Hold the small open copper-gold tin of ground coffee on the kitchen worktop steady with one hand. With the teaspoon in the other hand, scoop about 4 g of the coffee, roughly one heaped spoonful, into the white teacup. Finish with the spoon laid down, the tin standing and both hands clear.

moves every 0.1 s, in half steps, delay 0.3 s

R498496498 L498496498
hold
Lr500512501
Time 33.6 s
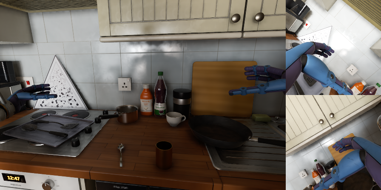C515 R571523366432506573568467565116t515473639i523611642m506611642r489611637e560632254 L400538411576497564564511424116t515527639i523389642m506389642r489389637e343634283

Lr499550491
Li501500500r500572464
Lr502560437
Lr502527446
hold
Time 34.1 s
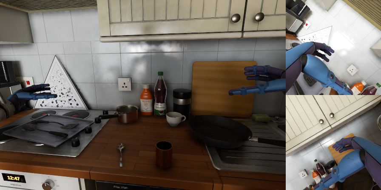C515 R571523366432506573568467565116t515473639i523611642m506611642r489611637e560632254 L400538411576497564564511424116t515527639i523389642m506389642r489426634e343634283

hold
Lr500500498
hold
Rr500488501
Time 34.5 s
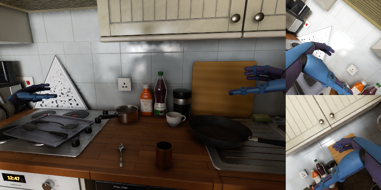C515 R571523366432506573568467565116t515473639i523611642m506611642r489611637e560632254 L400538411576497565564511424116t515527639i524389642m506389642r491469572e343634283

Rr499450491
Ri501500500r500428464
Rr502440437
Rr502473446
hold
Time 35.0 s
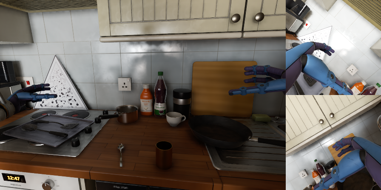C515 R571523366432506573568467565116t515473639i523611642m506611642r489574634e560632254 L400538411576497564564511424116t515527639i524389642m506389642r491469571e343634283

hold
R498496498r500500498
R490498499498504498500t500503501i500496500m500496500 L502498496500502502500t500496501i500504500m500504500
R478502499494510498500t500506502i500493500m500493500 L508498494500504504500t500493502i500507500m500507500
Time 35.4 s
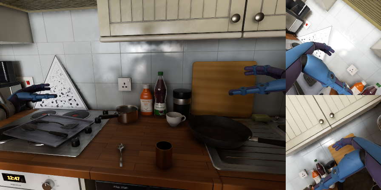C515 R571523366432506573568467565116t515473639i524611642m506611642r491531572e560632254 L400538411576497564564511424116t515527639i524389642m506389642r491469571e343634283

R460506502488516499500t500509502i500491500m500490500 L514498491502508508500t500490502i500510500m500510500
R444508505482524497500t500511502i500490500m500490500 L520498491502514510500t500490502i500510500m500510500
R432510507478530495500t500510503i500490500m500489500 L523498489503516512500t500491503i500510500m500511500
R424512508478534495500t500510502i500489500m500489500 L527500487503518514500t500490501i500510500m500511500
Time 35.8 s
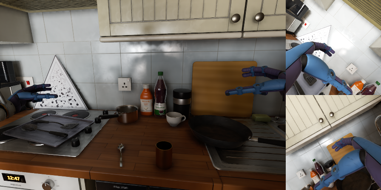C515 R568524367436509576571469563113t515477640i524605642m506605642r491531571e559632255 L402538410578498563563512423112t515522640i524395642m506395642r491469571e341633283

R422514508478534495500t500511500i500489500m500489500e446502535 L529500487505520516500t500489500i500511500m500511500
R424516508480534493500t500511499i500489500m500490500e477494523 L531500486505520516500t500489499i500511500m500510500
R426516508482534493500i500490500m500490500e481492525 L533500486505520516500t500494499i500511500m500510500
R430518508484534495500t500503497i500490500m500490500e487490527 L533502486505520518500t500495498i500510500m500510500
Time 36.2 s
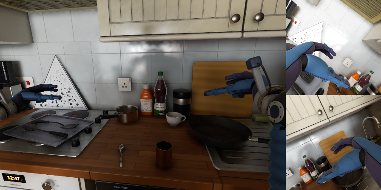C515 R555528369455523586583475550085t515491645i524591642m506591642r491531571e548634261 L408539408585505553551519416084t515508644i524409642m506409642r491469571e332628284

R430516508486532495500t500505498i500490500m500489500e495484528 L533500486505520518500t500495499i500510500m500511500
R432518507486530495500t500505500i500489500m500489500e485484529 L535502486505522518500t500495500i500510500m500511500
R434518507490528497500t500508501i500495500m500494500e495480528 L535504488507522518500t500493501i500511500m500511500
R436518505492528496500t500509501i500495500m500495500e497482526 L533506488507522518500t500491501i500505500m500505500
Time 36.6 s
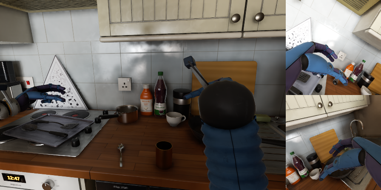C515 R540533371479536591592477531065t515498642i524577642m506578642r491531571e543632266 L416541405590514541536528411063t515501643i524423642m506422642r491469571e319619286

R442520503494526498500t500510501i500496500m500496500e475490525 L537508486509522518500t500489501i500505500m500504500
R442520505496522500500t500505501e453500524 L537506486509522520500t500489501
R444522505498520500500t500505500e449504517 L537508488509522522500t500498500i500503499m500503499
R446522503502518500500t500502500i500499499e453508512 L538510490509524522500t500488501i499507498m500508497r500499497
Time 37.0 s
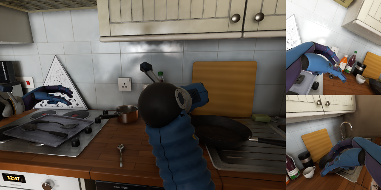C515 R527537372500543590596475511045t515509644i524569642m506568642r491531571e542629272 L423543402593525527517535408043t515492644i524434642m506434642r491469571e308607290

R450520501504516502500t500509501i499495499m500496499r500501498e454510504 L539510488511524521500t500498500i499500500m501500500r501500500
R454522498506514504500t500502500i500501500m501500500r501500500e454512500 L537514488511524521500t500497500i500500501m500500501r500500501
R456520496510512505500i500502501m500501500r500500501e458514494 L539512488513524521500i501496501m500496502
R458524496512510507500e459518488 L540516490513524523500
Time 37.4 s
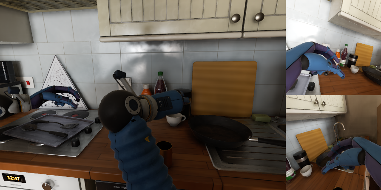C515 R515543373514543589597475497036t515515644i524565642m506566642r491531570e532629276 L431547400592537514496542409026t515480645i523440641m506440640r491468569e301592296

R462524496512508507500e461520484 L541516488513526525500i500499500
R464524494514506509500e465520478 L543516488513526525500
R468524492519504513500e469524472 L543520488515526525500
R470524492521502515500 L544522490515524527500
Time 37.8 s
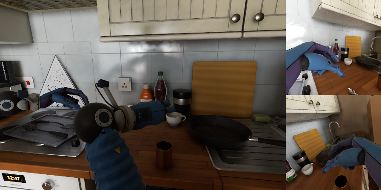C515 R507547373519538591597480488034t515517644i524566642m506566642r491531571e523632275 L438552398587550503476547415029t515481645i524436642m506436642r491469571e300582302

R470526492521500515500 L543522488515524527500
R473526489523498517500 L544524490515526529500
R475526487525494519500 L546526490517526529500
R477526487527492521500e486528453 L547526488517526529500
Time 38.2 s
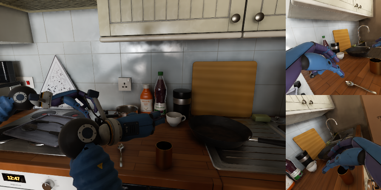C515 R498553372519526595598492482035t515517644i524566642m506566642r491531571e515637269 L447558395573568493449548429030t515481645i524436642m506436642r491468571e306578310

R479526487527492523500e504524458 L545530488518526531500
R481526487527492525500e534514466 L545530488518526533500
R481526487529488527500e532514460 L547530488518526533500
R483528485529486529500e511522447 L547530488518526533500
